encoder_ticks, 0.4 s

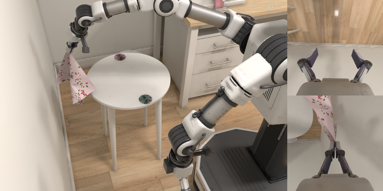R joints 118 13 41 155 52 -108, 801 -457 886, 38 -33 -86, 90 34 27, 1. L joints 140 0 100 0 -40 0, 564 248 802, 0 0 -100, 0 100 0, 96. Torso joints 461. Camera 813 688 1662, -21 -69 -70, -96 29 0
3395,2191,2515,3807,2636,822,1,3642,2048,3186,2047,1594,2049,96,461

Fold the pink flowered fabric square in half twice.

3395,2192,2518,3810,2622,967,2,3642,2048,3186,2047,1594,2049,96,461
